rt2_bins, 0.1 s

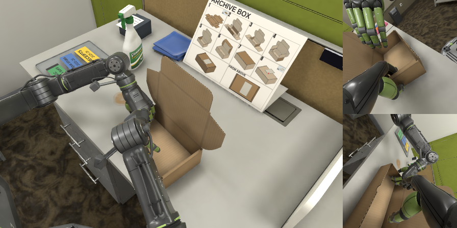R 486 32 126, 49 -5 -87, 8 100 -1, 89, tips 15 -5 124, 21 99 125, 4 99 125, -13 100 122, -28 99 105. L 518 165 27, 0 1 -100, -10 100 1, 4, tips 16 -40 122, 21 -58 124, 5 -59 123, -12 -59 122, -28 -60 109. Base. Camera 273 -398 781, 37 54 -76, 83 -56 1

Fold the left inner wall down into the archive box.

0 128 128 128 128 128 128 17 128 127 128 128 128 128 128 125 128 128 127 128 128 128 128 128 128 128 128 128 128 255 128 128 128 128 128 128 128 128 128 128 128 128 128 128 128 128 128 128
